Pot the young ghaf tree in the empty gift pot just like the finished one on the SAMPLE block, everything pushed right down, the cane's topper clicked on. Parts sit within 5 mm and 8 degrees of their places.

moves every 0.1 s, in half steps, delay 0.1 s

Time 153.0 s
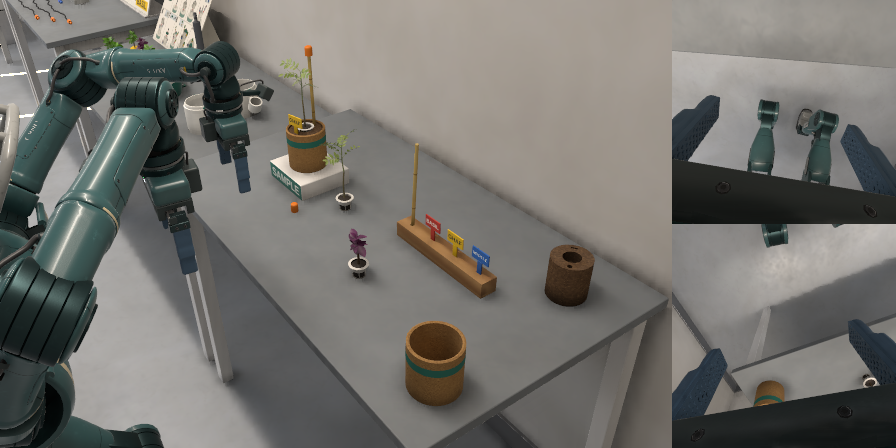C535 R438641440501600500460500591110e425606367 L445660518500600500540499409110e374618543

hold
B502499503
B506495510
B511489519
B517484528
B523480538
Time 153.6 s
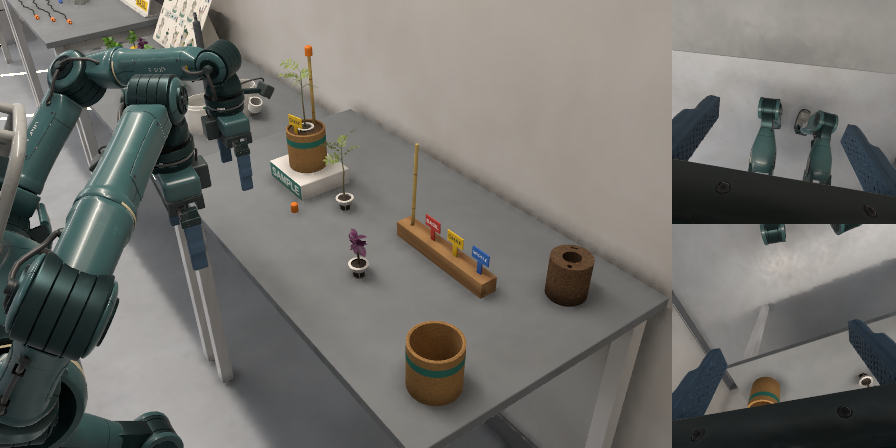C535 R442641442501600500456500590110e431606368 L445660521501600500544499410110e374618543

B528476546
B533473552
B536470558
B538468562
B540467565
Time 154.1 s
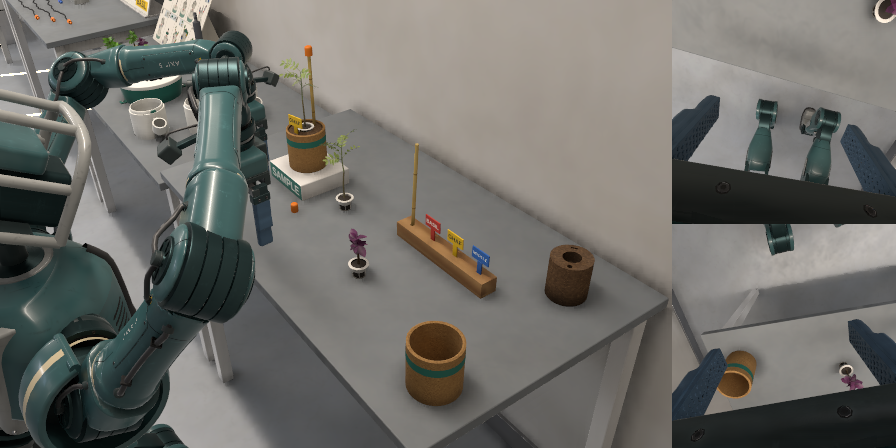C535 R461641454501600500440500580110e462606379 L450660532501600500560499420110e376618540

B542466567
B542466567
B540467564
B538468561
B535470558
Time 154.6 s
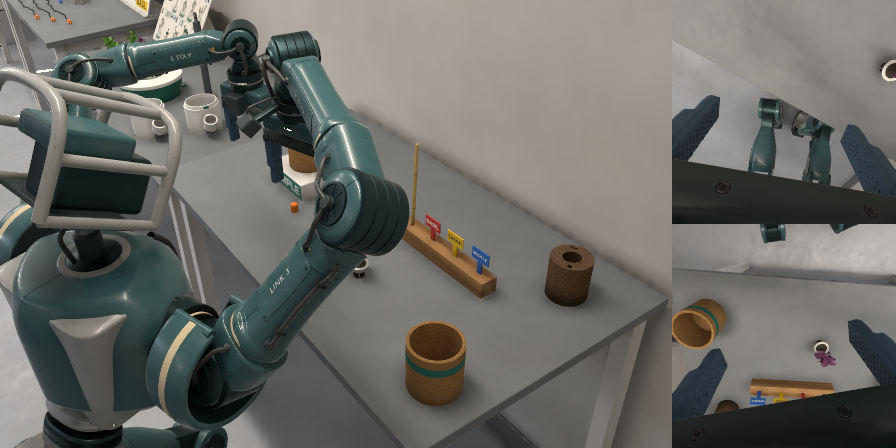C535 R482641475501600500422500562110e501606402 L452660548501600500578499438110e378618538

B532473553
B528477546
B523481537
B517485529
B511489520
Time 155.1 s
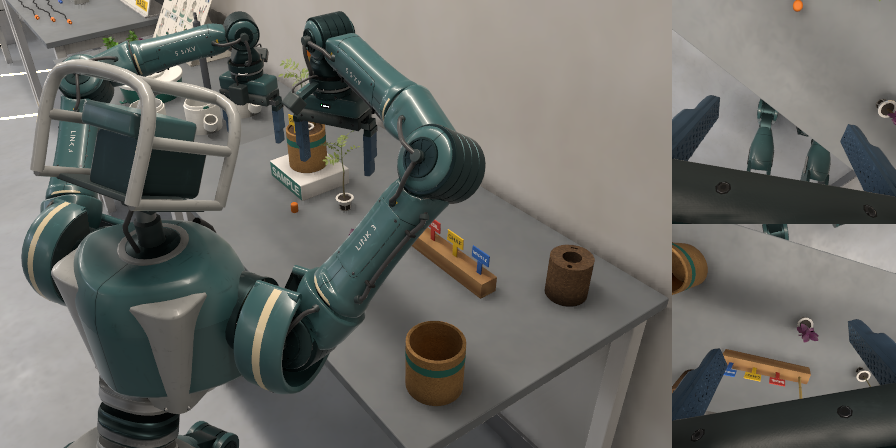C535 R493641493500600500412500548110e526606427 L450660560501600500588499452110e380618536

B506494510
hold
hold
hold
hold
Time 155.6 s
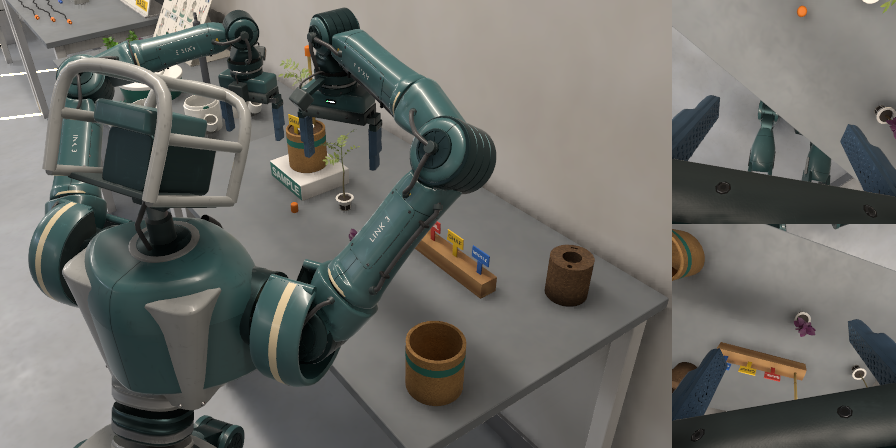C535 R494641496500600501411500545110e531606432 L450660561501600500589499455110e380618536

R504500501
R515504501500502500500
R534510499500504500500
R563518501500508500500
R588524504500512500500e535530480
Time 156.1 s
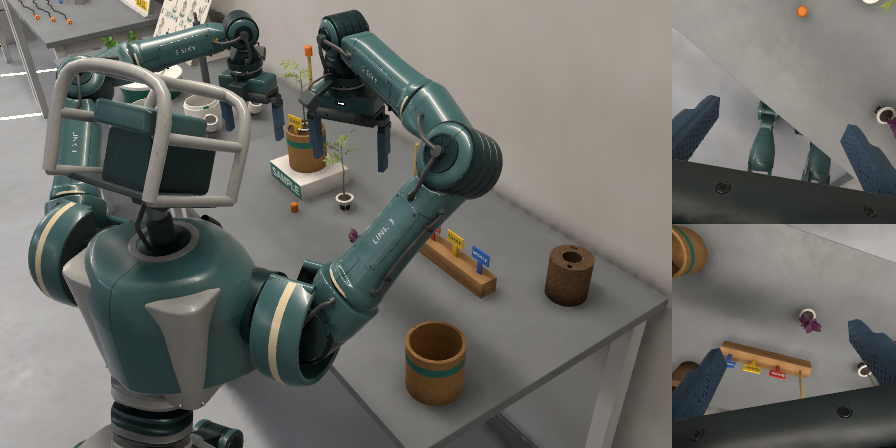C535 R500643496500600501412500547110e533608431 L450660561501600500589499455110e380618536

R601530502500512500500e538534477
R603532503500512500500e537536479
R605536503500514500500e535536485
R607538504500514500500e533538486
R605538503500514500500e527536489
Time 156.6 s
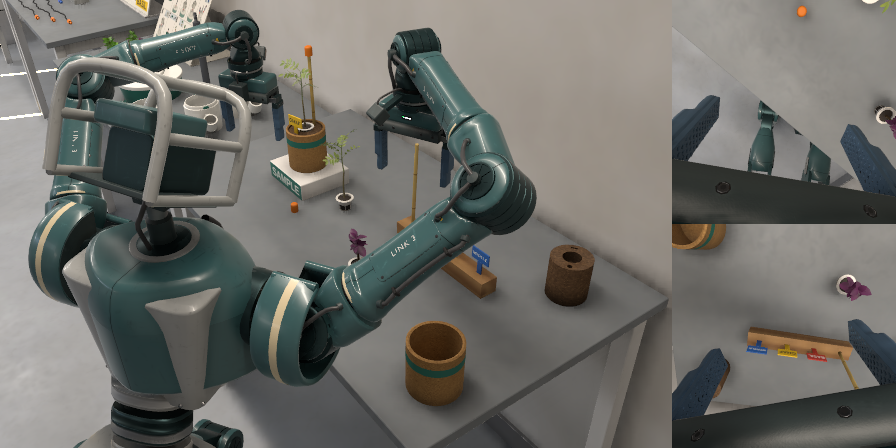C535 R528651497500600501419500558110e543617426 L450660561501600500589499455110e380618536

R603540503498514499500e524532494
R603544503499512497500e522532497
R603546503501512498500e520530498
R602546505500514500500e516528502
R601546504500514500500e520534509
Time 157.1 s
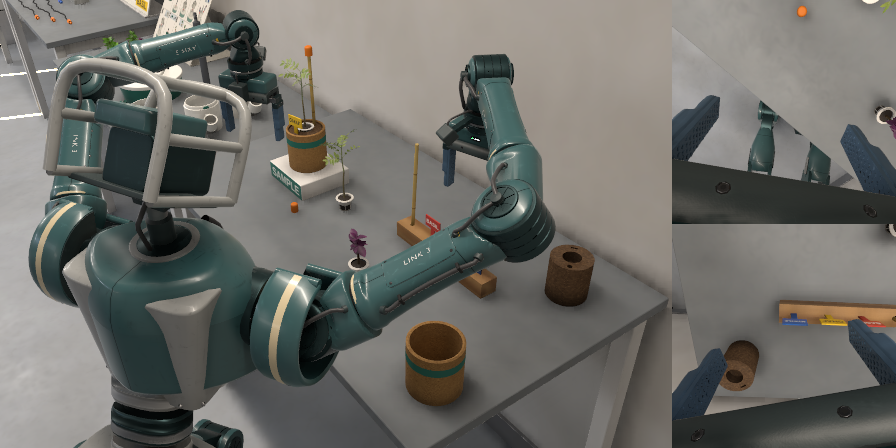C535 R556663497500600500426500568110e549626424 L450660561501600500589499455110e380618536

R601550504501512498500e522540514
R599552503501512498500
R599552503501512498500
R598552505501512498500e512534532
R596554504501512498500
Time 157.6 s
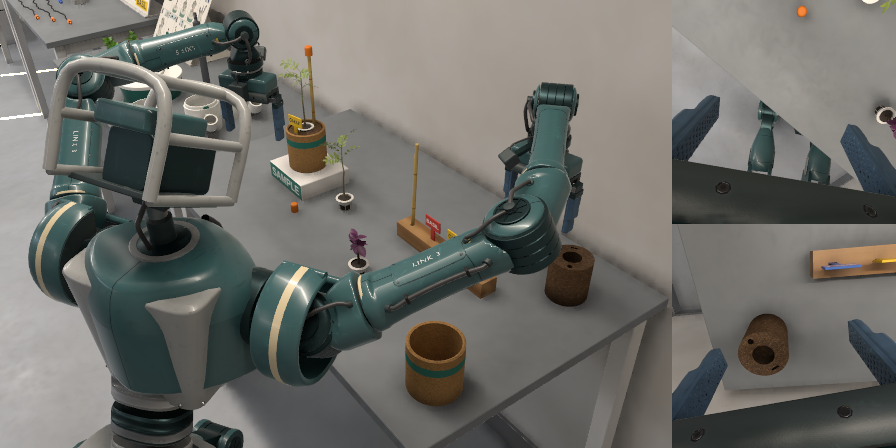C535 R583677498500600500435500576110e554635429 L450660561501600500589499455110e380618536

R587550506501512498500
R562536505501508498500
R541522504501506498500
R520510503
hold
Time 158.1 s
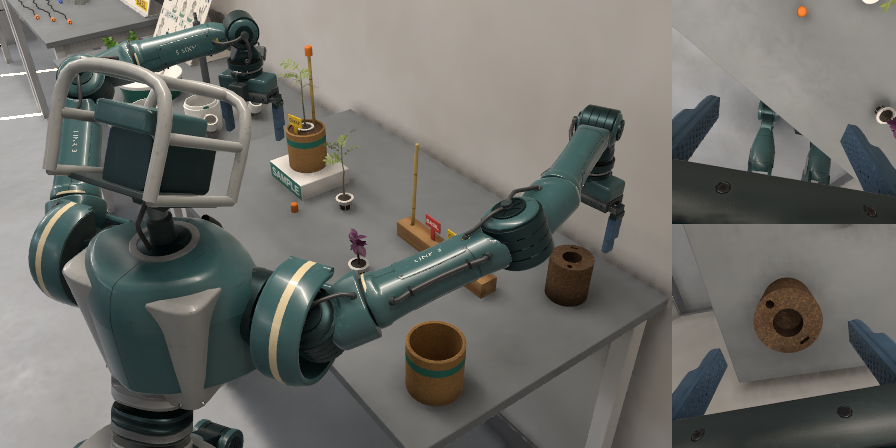C535 R601687499500600499441500581110e556642439 L450660561501600500589499455110e380618536

hold
hold
hold
R499508504500500500494
R496518505500500500488
R496534505
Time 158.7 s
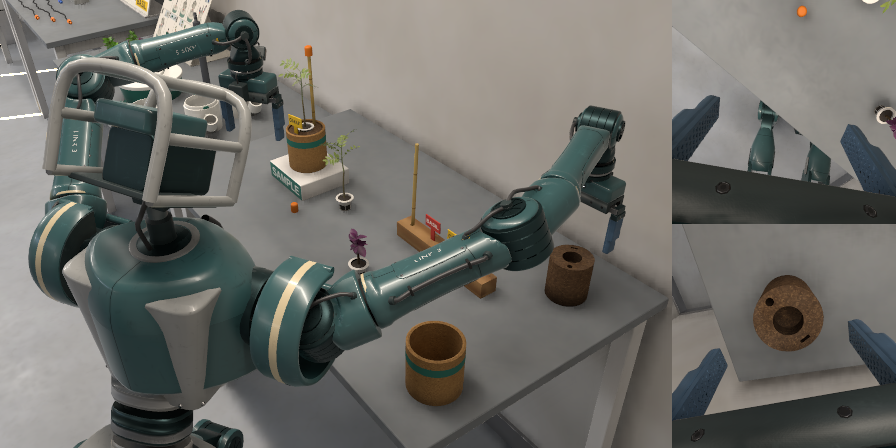C535 R601688499500600500441500581109e556643439 L450660561501600500589499455110e380618536

R496548505e510528491
R497550501
R499544502
R500532500
R500520500
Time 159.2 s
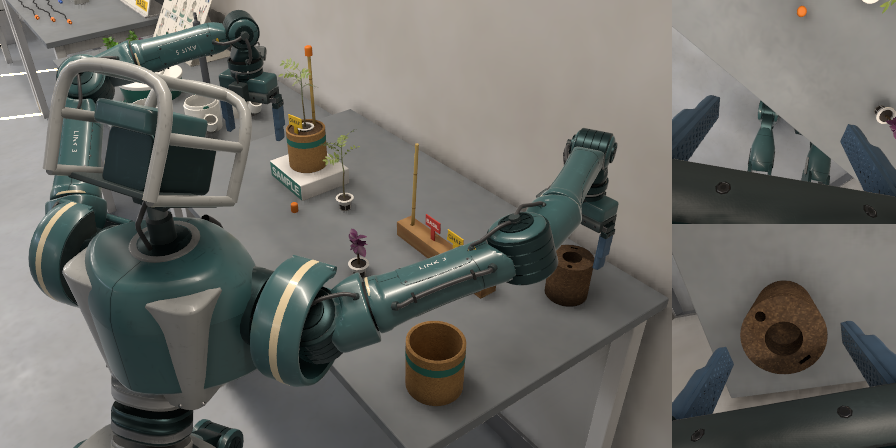C535 R600699500500600500441500581098e558648438 L450660561501600500589499455110e380618536

hold
hold
hold
R500500500502500501460
R500500500500500500460
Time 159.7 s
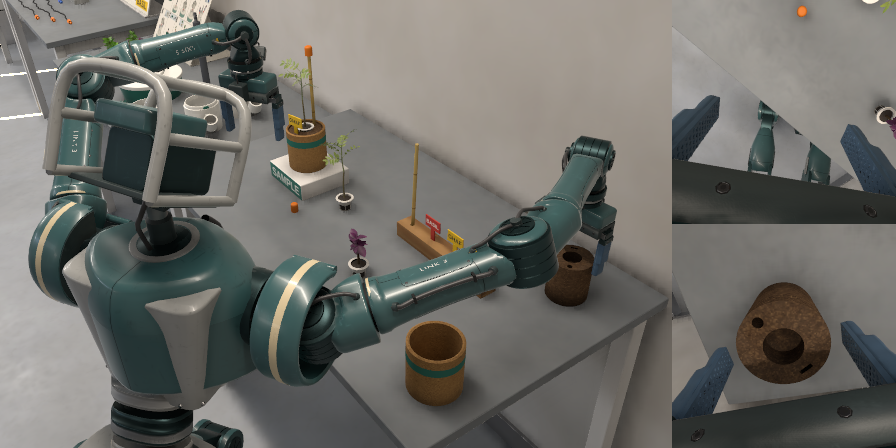C535 R600702500500600500441500581098e558649437 L450660561501600500589499455110e380618536

R500500500500500500460
R500500500500500500460
R500500500500500500460
R500500500500500500490
R500496500500500500490
R500486500500500500490
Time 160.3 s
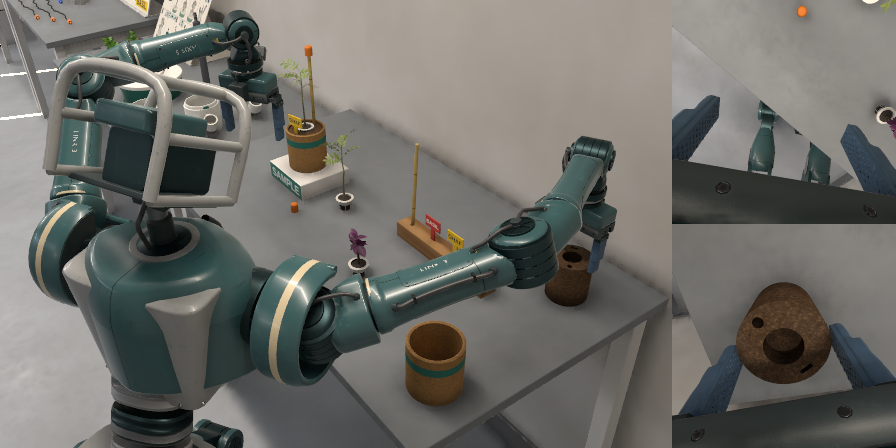C535 R600702500500600500441500581079e558649437 L450660561501600500589499455110e380618536

R499472502
R499460502
R500456500
R500466500
R500480500
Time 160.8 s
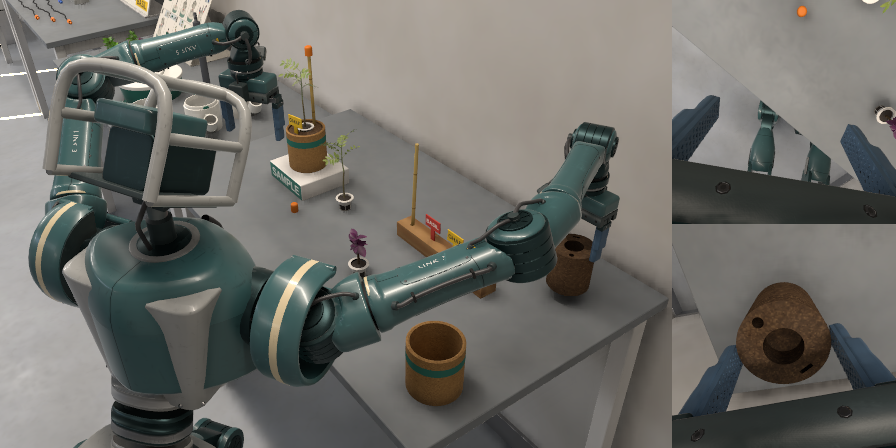C535 R600694500500600500441500581079e557647438 L450660561501600500589499455110e380618536

hold
hold
hold
B499501495
B497502482
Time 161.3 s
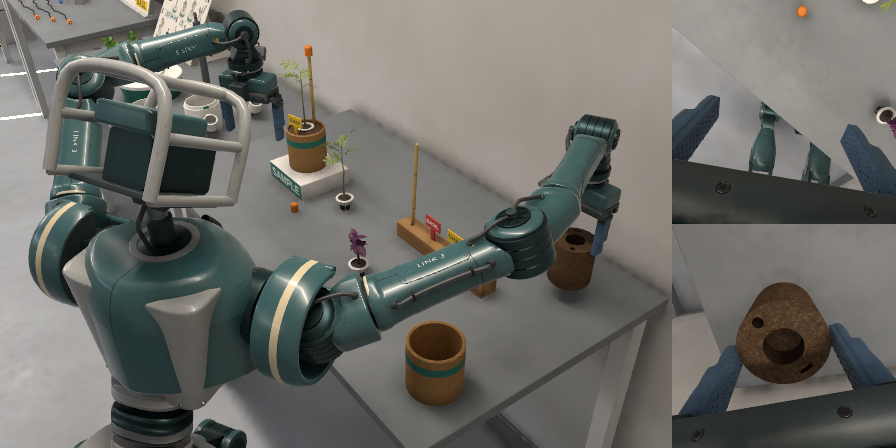C535 R600692500500600500441500581079e557646439 L450660561501600500589499455110e380618536

B494502464
B491503449
B490504440
B490505440
B492504447
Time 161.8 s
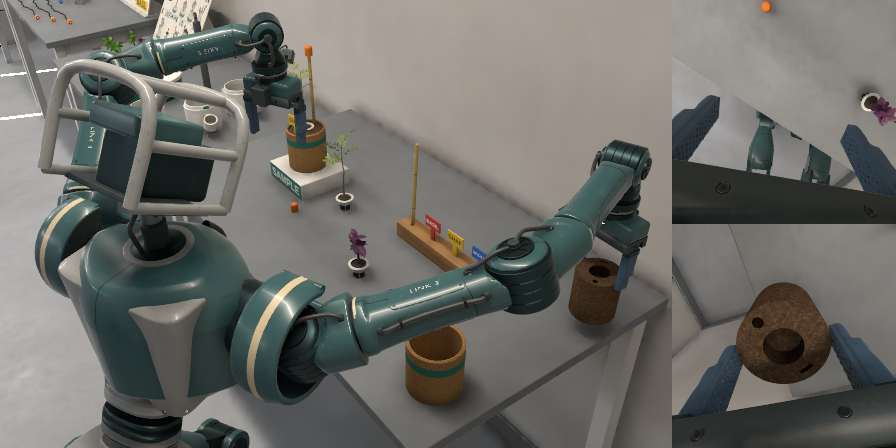C535 R604692472500600500454500589079e553646418 L464660554500600500582500442110e392618539

B494503461
B497501480
hold
hold
hold
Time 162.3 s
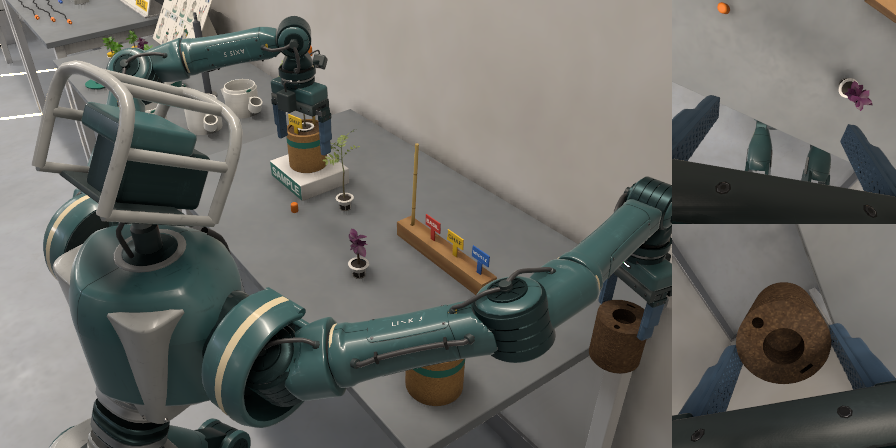C535 R605692448500600500465500594079e547646400 L476660547500600500574500433110e402618541

hold
R498498499500502500500
R492496499500510500500
R485492499500520500500
R473486499500536500500
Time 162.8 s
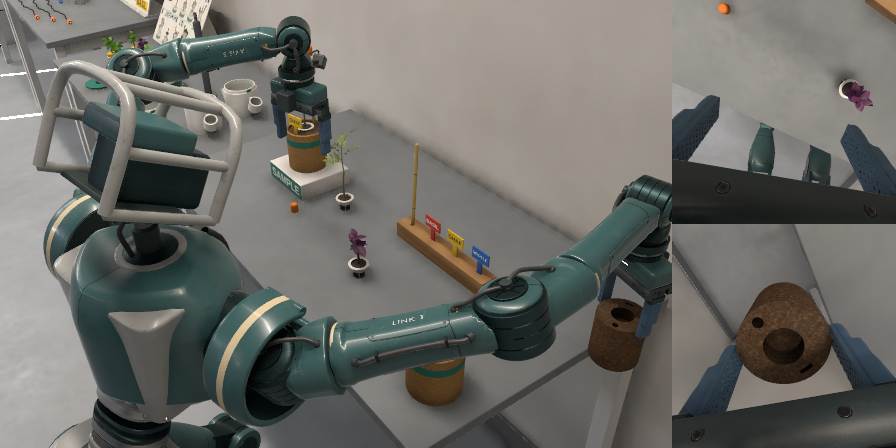C535 R604692449500600500467500595079e547646400 L476660547501600500574499433110e402618541

R460480499500552500500
R454476498500560500500
R450476497499566502500
R450478497499566502500
R450478497499566502500e489488471
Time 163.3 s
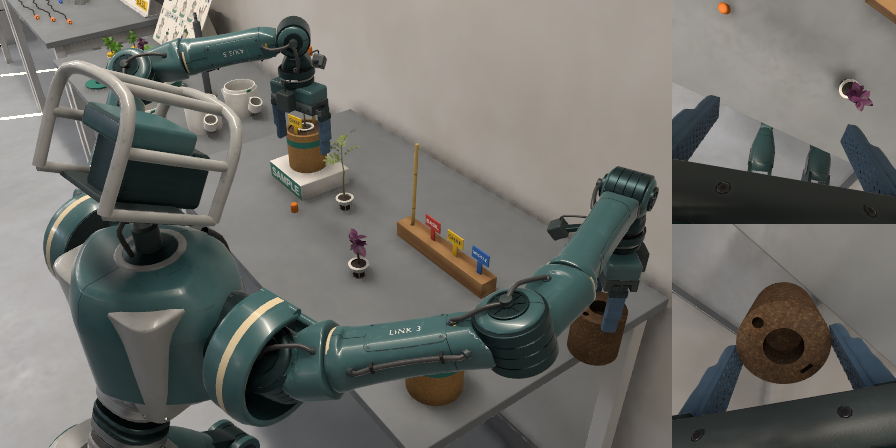C535 R594687448500600500515500599079e545644391 L475660547501600500574499433110e402618541

R450478497499566502500
R450476497500566500500
R452476498500566500500
R452476498499566502500
R451478500499566502500
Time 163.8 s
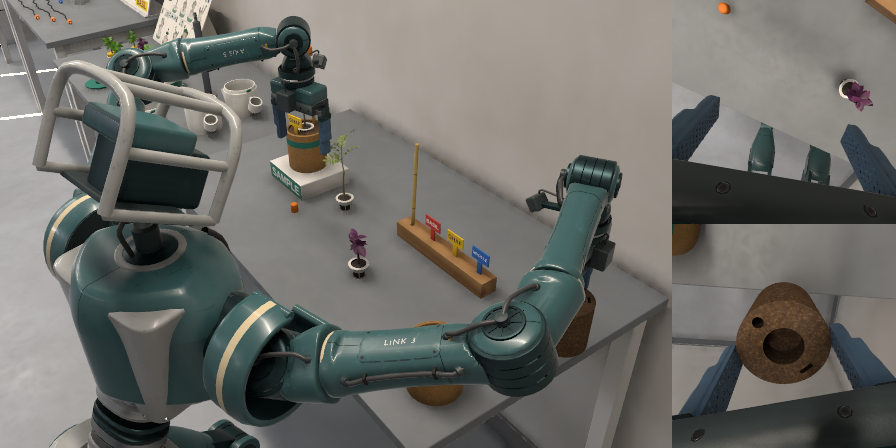C535 R580680447500600500570500572079e542642384 L476660547501600500574499433110e402618541

R449478499499566502500e491490484
R450476497500566500500e489488483
R450476497498566499500e489490483
R452478498497566501500e492492487
R452478498499568502500e491490488
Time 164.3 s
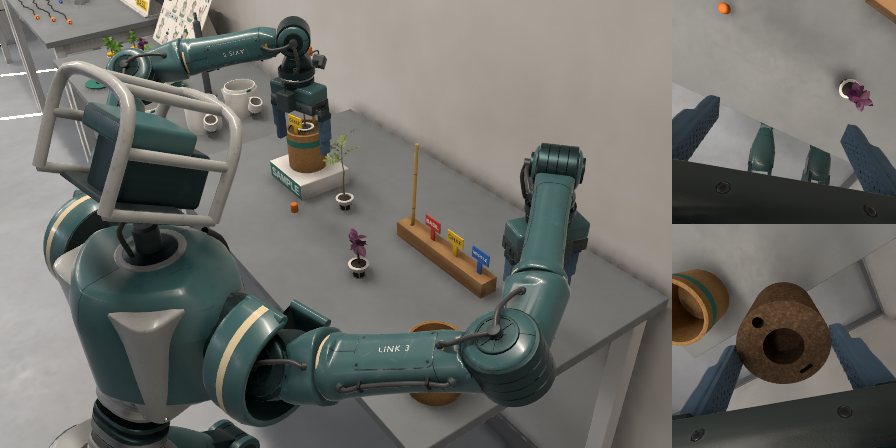C535 R567674447500600500598500518079e540640379 L475660547501600500574499433110e402618541

R452482498500566500500
R450486497500566500500
R452490498499566502500
R452496498499566502500
R452498498498566499500
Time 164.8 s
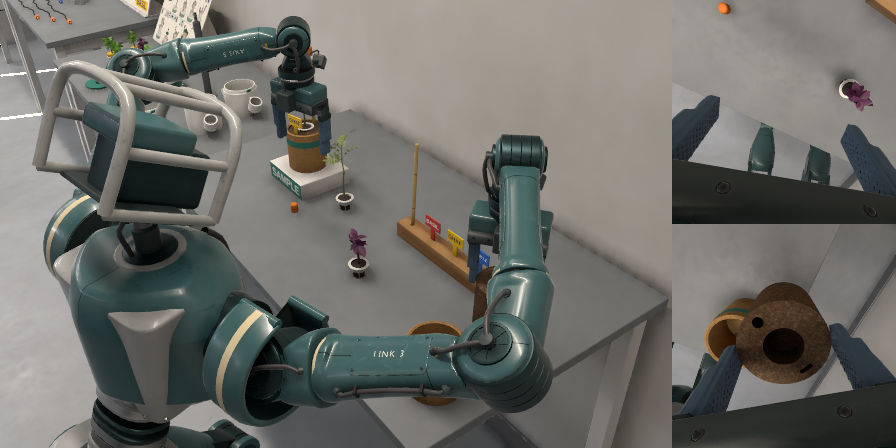C535 R554670446500600501590500457079e538639375 L475660547501600500574499433110e402618541

R450496497498566499500
R453496496499566502500
R453498496499566502500
R452496498500566500500e501504498
R452496498498566499500e502504501
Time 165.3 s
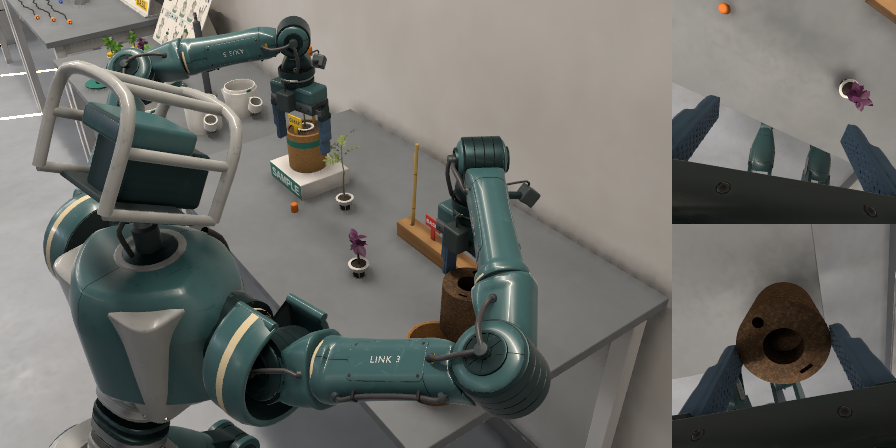C535 R540670445500600500548500412079e536638373 L476660547501600500574499433110e402618541

R458504498497558501500e499500497
R465510498500548500500
R477514498500530500500
R489514500500514500500
R497510501499506502500
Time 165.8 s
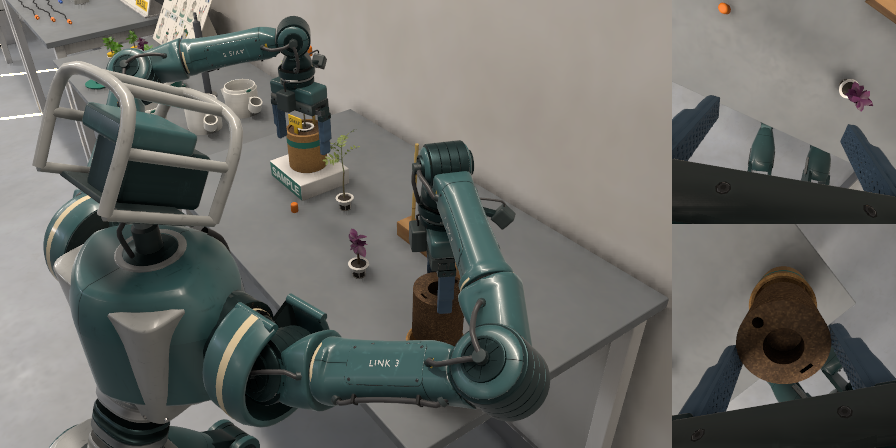C535 R530671445501600500503500400079e536639372 L475660547501600500574499433110e402618541

hold
hold
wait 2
R502502501
R502504501
R502510501
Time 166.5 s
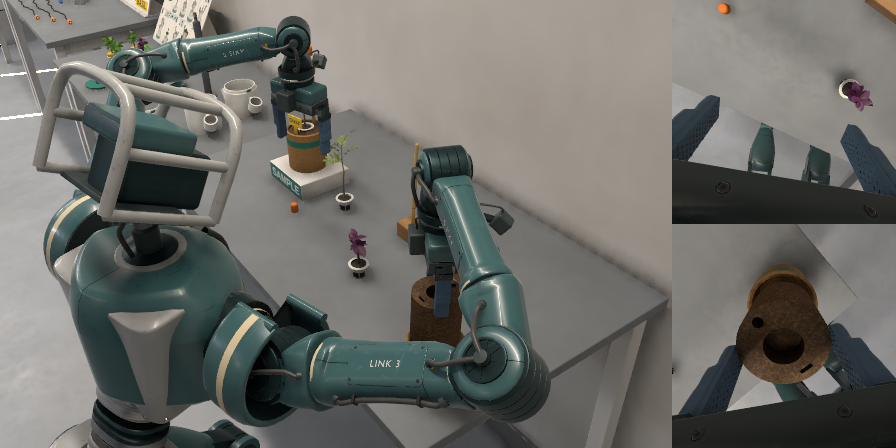C535 R530673445500600500500500400079e536639372 L475660547501600500574499433110e402618541

R502518501501500498500
R502526501
R500534500e510524497
R500540500
R500546500
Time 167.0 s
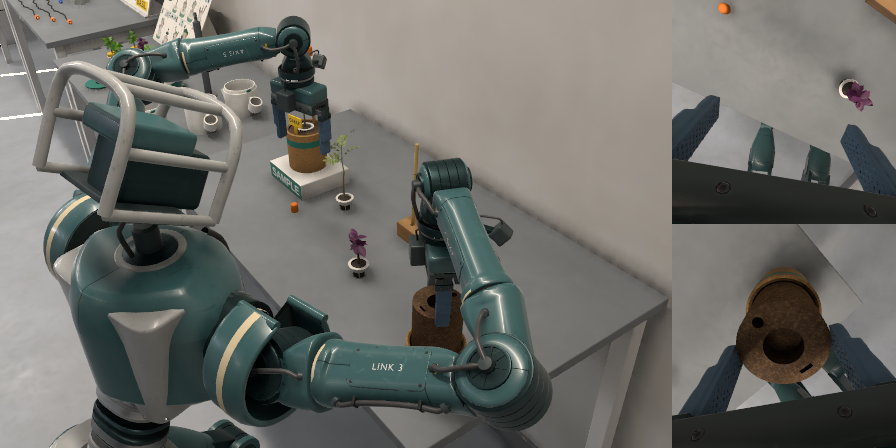C535 R530679445501600500500500400079e537643372 L475660547501600500574499433110e401618541

R500548500
R498548499
R498546499
R500540500
R500534500
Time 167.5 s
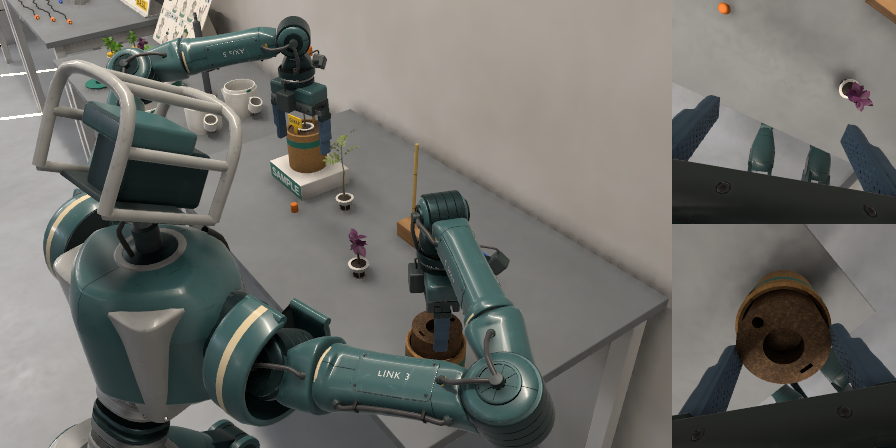C535 R530692445501600500500500400079e539649370 L475660547501600500574499433110e401618541

R500524500
R500514500
hold
hold
R500502500500500500515
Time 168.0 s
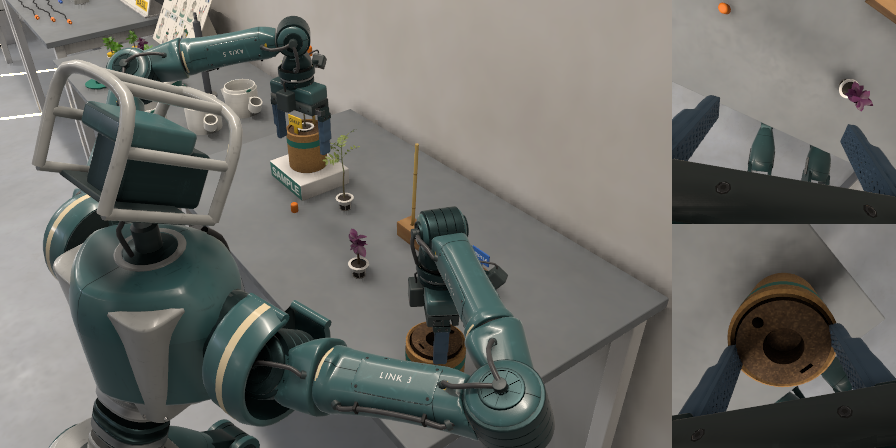C535 R531698445501600500500500400079e539651370 L475660547501600500574499433110e401618541

hold
hold
hold
R500496500
R500486500
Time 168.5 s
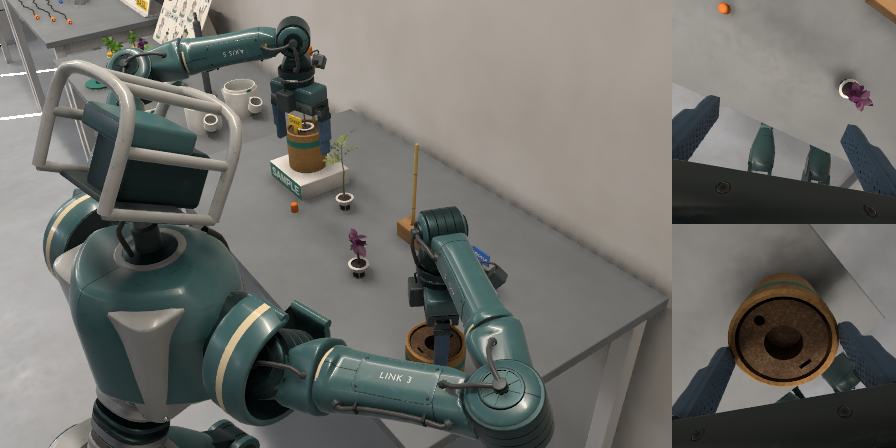C535 R530698445501600500500500400094e539651370 L475660547501600500574499433110e401618541

R501470503500496500490
R501456509500492500500
R506454524500480500480e500462523
R512466543500464500500
R517478559500452500484
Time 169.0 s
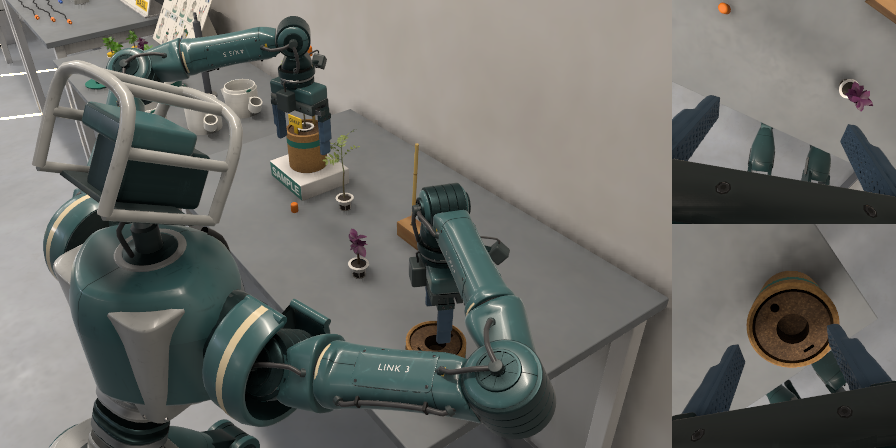C535 R531688449501600500512500401073e539646373 L475660547501600500574500433110e401618541

R520486569499444502500
R521490573502440501484
R521494573502438501500
R521496573503438499484e505478570
R523498574503438499500
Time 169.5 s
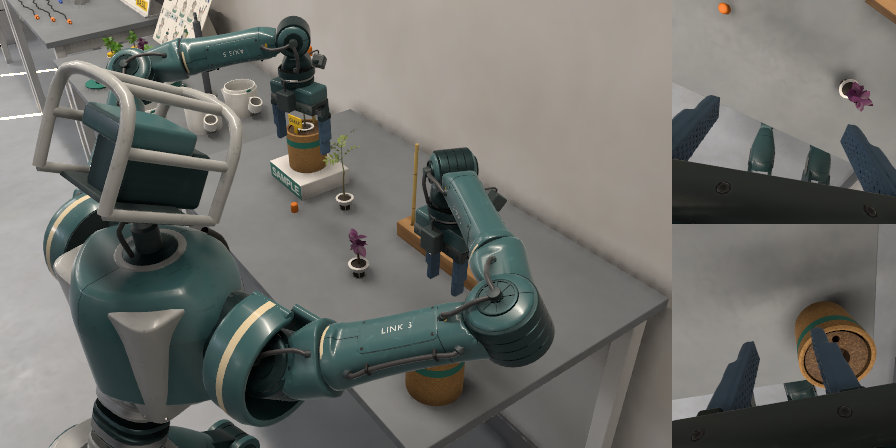C535 R536685468499600500562500421043e542637390 L475660547501600500574500433110e402618541

R521498573500438500487
R521500573500438500500
R521502573503438499500
R523504574503438499500
R523506574503438499500
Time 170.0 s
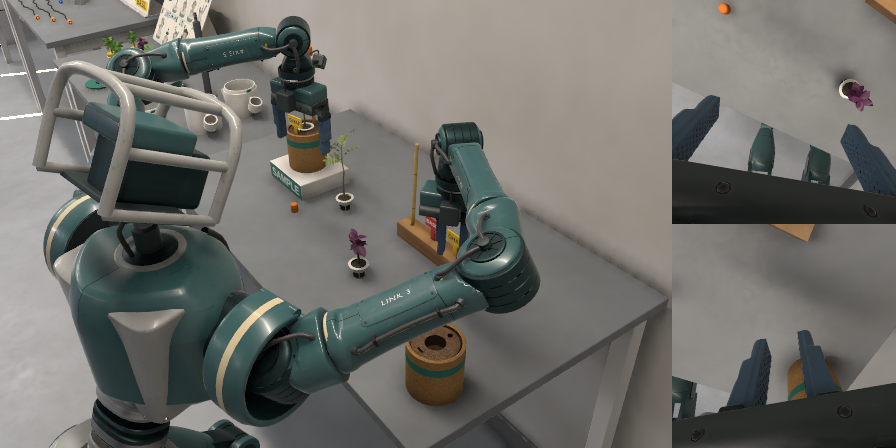C535 R542685488500600500595500469026e543635410 L475660547501600500574500433110e402618541

R521506573503438499500e490504571
R521508573501438498500
R523508574501438498500
R521512571500440500500
R520512569500442500500
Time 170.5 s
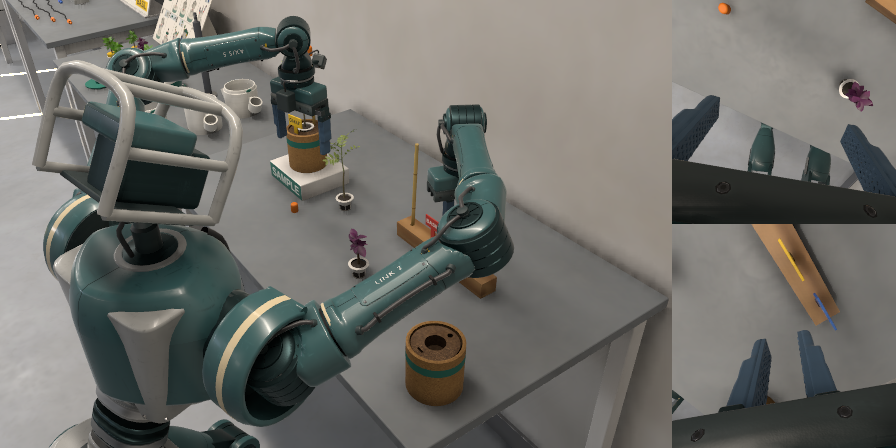C535 R547687508500600500596500526026e540638431 L475660547501600500574500433110e401618541

R517510559503450499500
R513508541503464499500
R507504522501480498500
hold
R501500503
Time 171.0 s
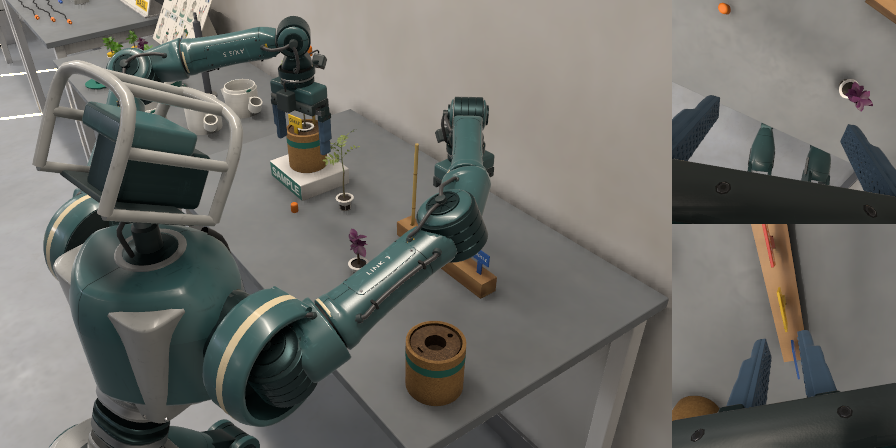C535 R550690520500600500582500557026e534643446 L476660547501600500574500433110e402618541

hold
hold
R497508503499502502496
R495518507499504502492
R494534511499506502500
R494548511499506502500
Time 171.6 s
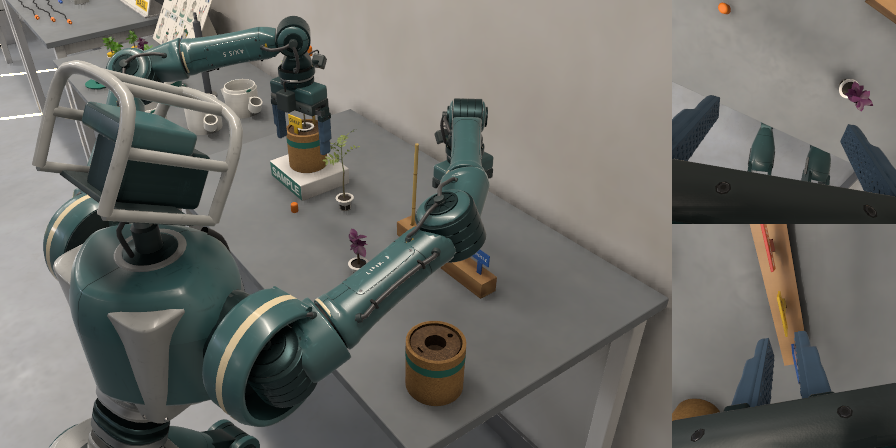C535 R550692521499600499583501556018e534644447 L475660547501600500574499433110e402618541

R495552509
R497548503500502500500
R500534500
R500520500
R500508500
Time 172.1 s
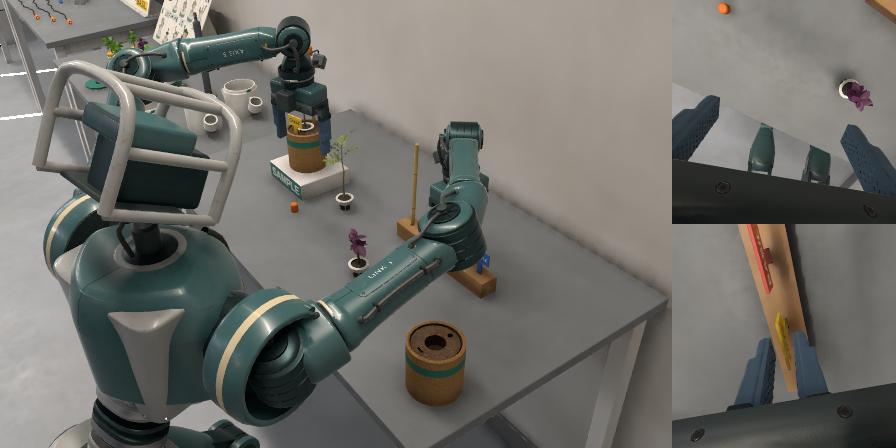C535 R549704522498600499585502553018e535649448 L476660547501600500574499433110e402618541

hold
hold
hold
R500500500500500500482
hold
hold
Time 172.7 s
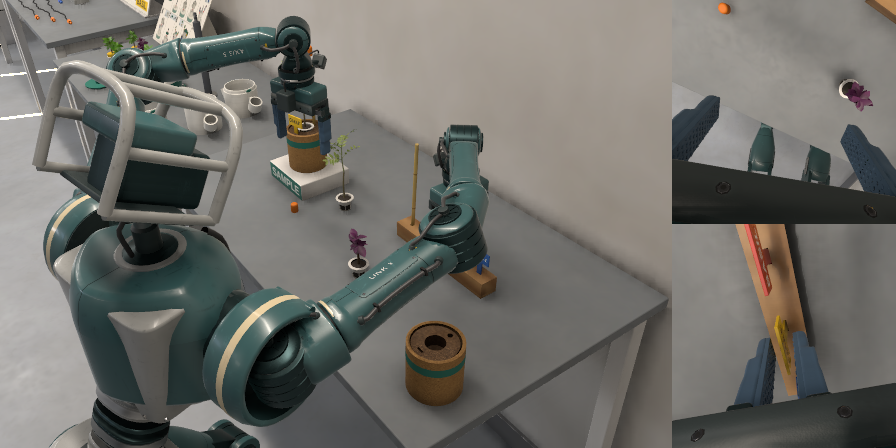C535 R549705522498600499585502553014e535650448 L475660547501600500574499433110e402618541

hold
hold
hold
R498496499
R498486499
R498470499
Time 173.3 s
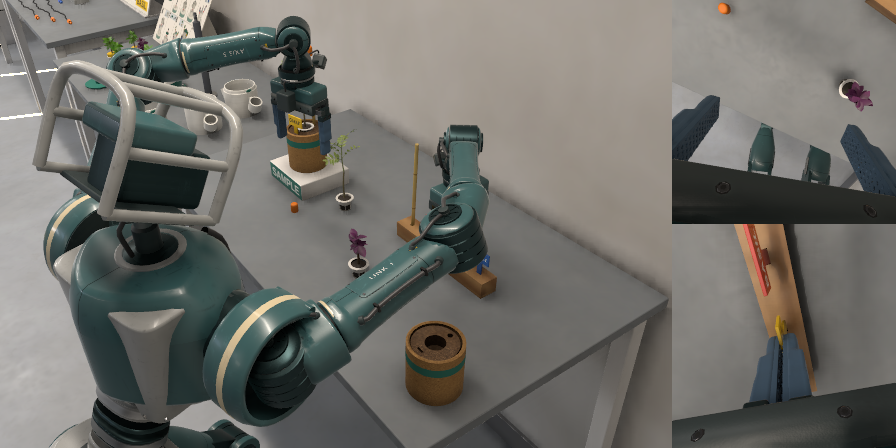C535 R549705522499600500585501553002e535650448 L476660547501600500574499433110e402618541

R498452499
R498440499
R499432497
R497426490
R493424478
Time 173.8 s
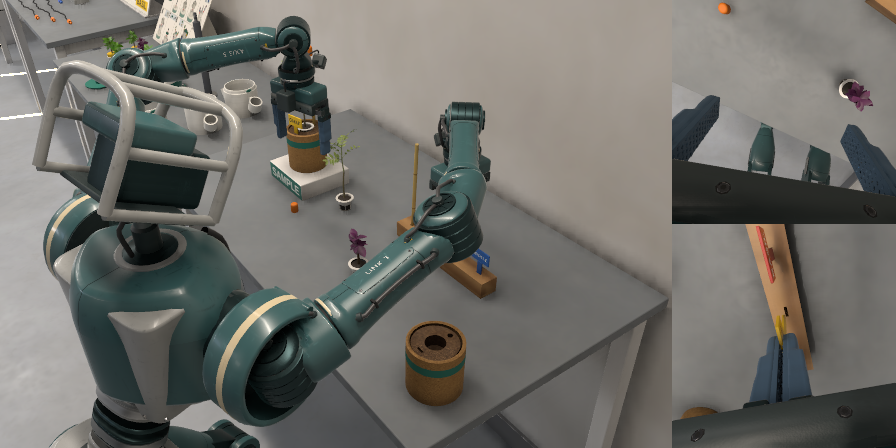C535 R549691522498600499585502553002e533644449 L475660547501600500574499433110e402618541

R486434455e510456453
R477456428499502502500
R471476407
R467488395499502502500
R465494390
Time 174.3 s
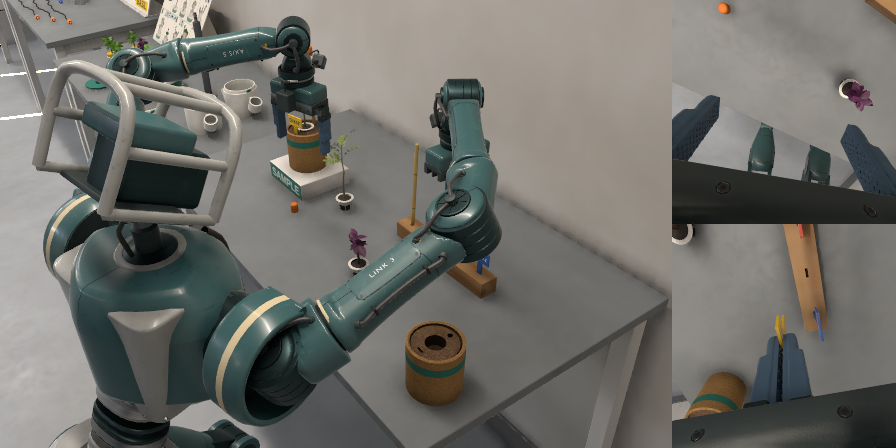C535 R544677507499600500585501553002e537635433 L475660547501600500574499433110e402618541

R464496387499502502500
R465496390497502503500e513504397
R465496390497502503500e506506400
R463496389
R465496390499502502500
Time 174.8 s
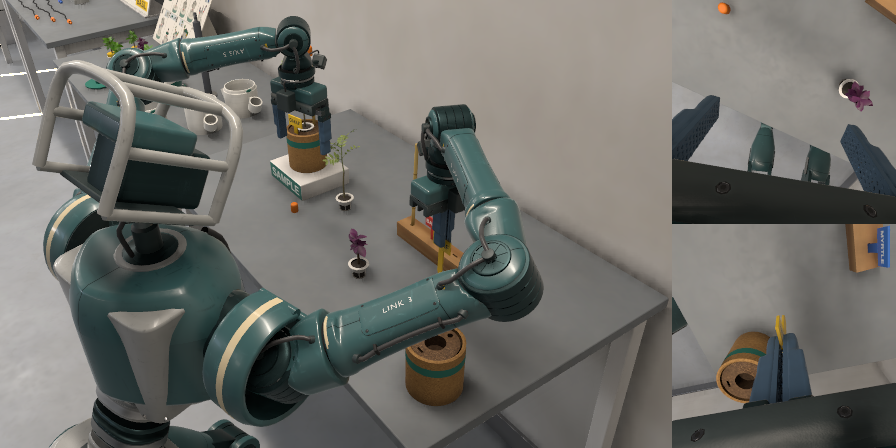C535 R535675477498600499586502551002e543635403 L475660547501600500574499433110e402618541

R466496388499504502500
R465498390
R467504401497502501500
R474516423
R483522447
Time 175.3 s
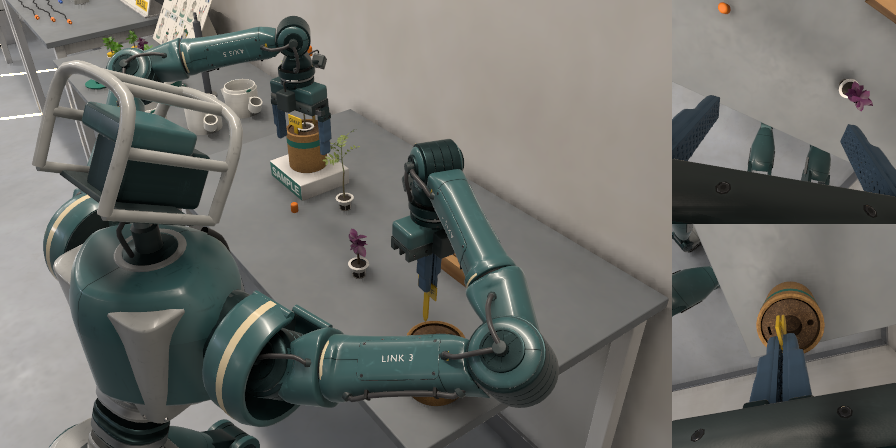C535 R526674448498600500587502549002e541644378 L475660547501600500574499433110e402618541

R492524474
R496516492499500502500
R498508499
hold
hold
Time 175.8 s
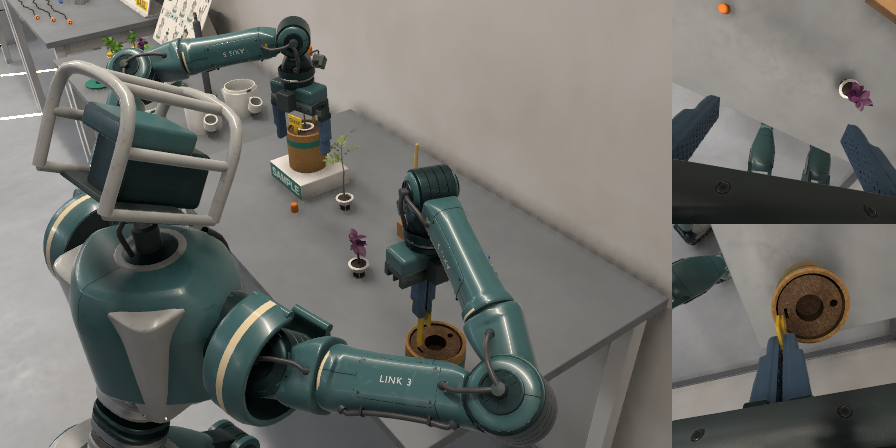C535 R524679441497600499587503549002e540650372 L475660547501600500574499433110e401618541

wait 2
R500502500501500498500
R502502501501500496500
R502504501501500496500
R500506500501498496500
R500510500
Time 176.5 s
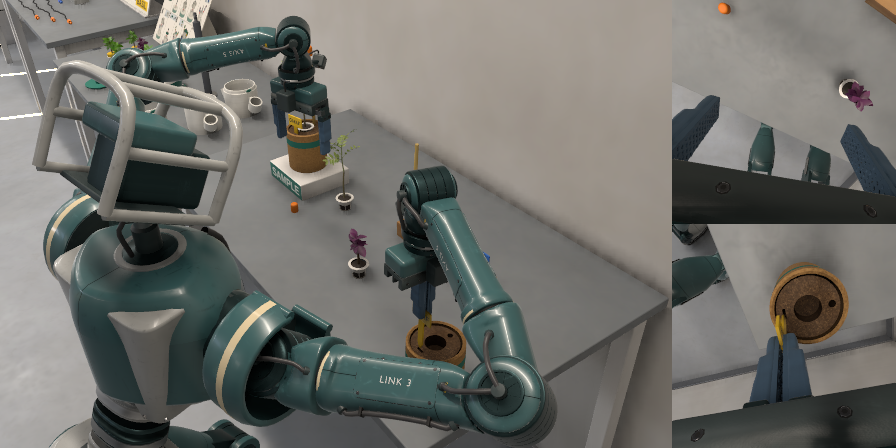C535 R524679441499600500587501549002e540650372 L475660547501600500574499433110e402618541

R500512500
R500512500e496498492
R500510500
R500506500
hold
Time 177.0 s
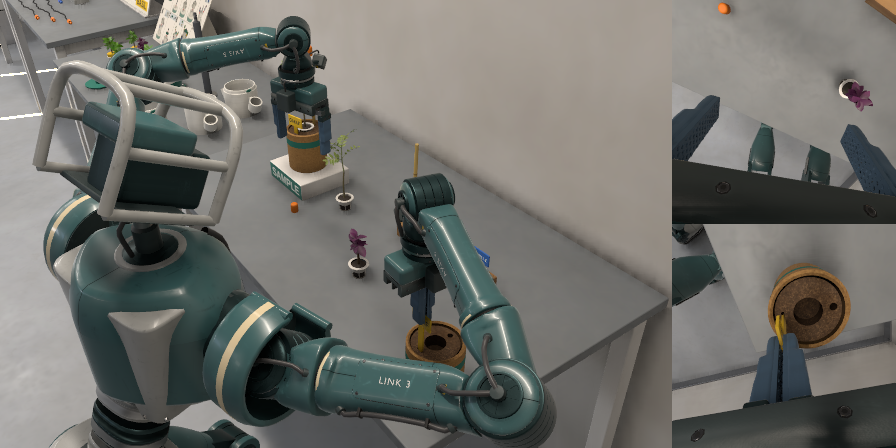C535 R524682441500600500587500550002e539650371 L475660547501600500574499433110e402618541

hold
hold
R500506500
R500514500
R498524499
R498532499
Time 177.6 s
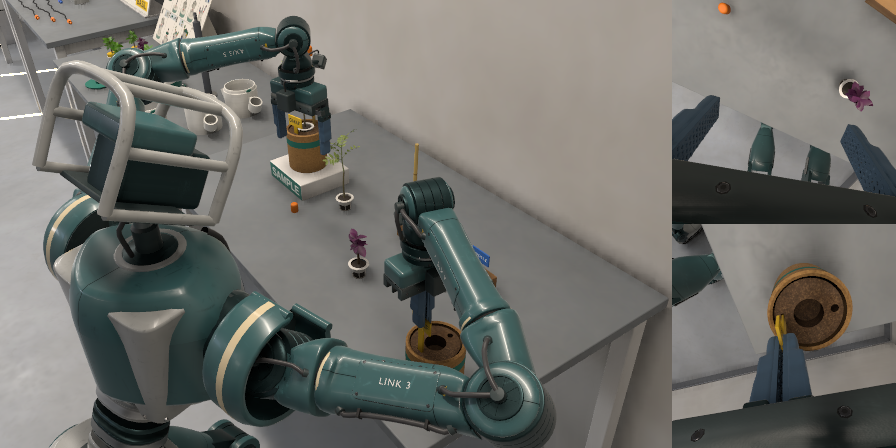C535 R524684441500600500587500550002e539651370 L475660547501600500574499433110e402618541

R500532500
R500526500
R500518500
R500510500
R500506500
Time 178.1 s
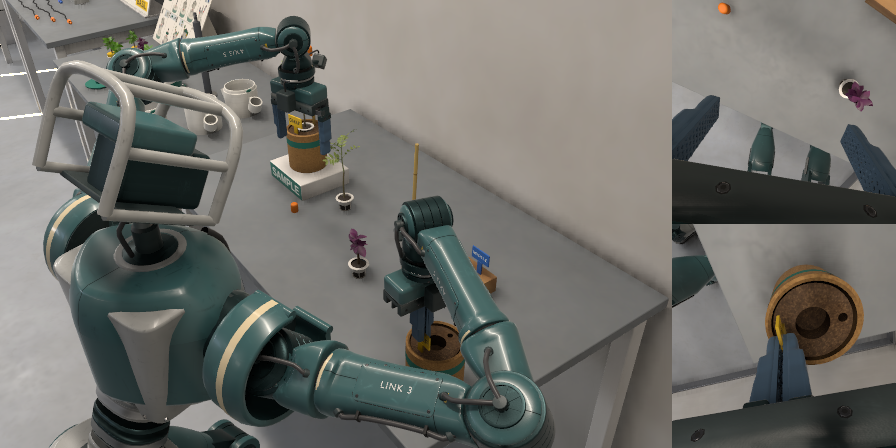C535 R524691441500600500587500550002e539654369 L475660547501600500574499433110e402618541

hold
hold
R500504500
R500502500500500500520
hold
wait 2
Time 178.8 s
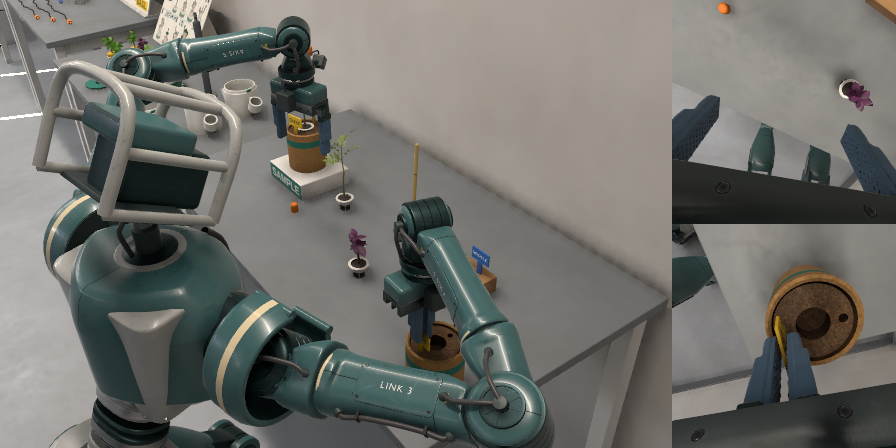C535 R524691441500600500587500550012e539654369 L475660547501600500574499433110e401618541

hold
hold
R500498500
R500490500
R500478500
